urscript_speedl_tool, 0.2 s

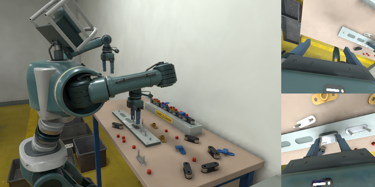R -29 411 1033, -1 100 0, 43 0 -90, 57. L -224 187 1382, 0 100 0, 56 0 -83, 110. Base. Camera 1316, 0 25 97, 100 0 0

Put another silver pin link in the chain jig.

speedl(in_tool([0.000, -0.001, 0.023, 0.00, 0.00, 0.00]), a=5) # right
rq_move(147) # right
speedl(in_tool([0.000, 0.000, 0.000, 0.00, 0.00, 0.00]), a=5) # left
rq_move(0) # left
set_base([0.000, 0.000, 0.00])
